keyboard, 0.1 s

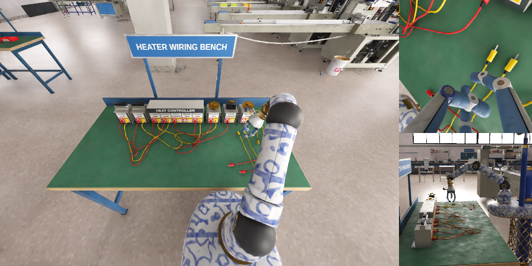R 275 632 557, -47 88 -3, 88 47 4, 26, tips 0 29 102, 15 9 146, -15 8 147. Base. Head 0 49. Camera 712, 0 75 66, 100 0 0

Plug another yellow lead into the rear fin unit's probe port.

> d5 f1 w1 e9 x1
